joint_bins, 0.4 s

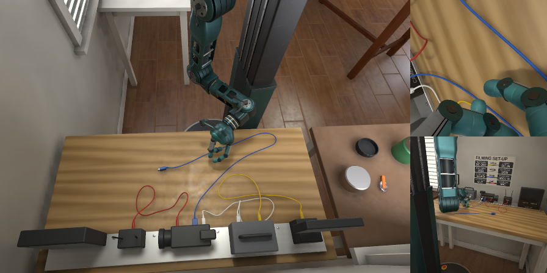R joints -122 -14 114 -76 -95 -83, 122 298 67, 43 44 -79, -81 -21 -55, 25, tips 0 30 106, 14 8 152, -14 8 152. Torso joints 725. Base. Camera 255 649 967, -12 -44 -89, -98 20 3

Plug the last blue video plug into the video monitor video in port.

128 128 126 129 126 132 42 128 128 128 128 128 128 128 128 128 128 128 128 128
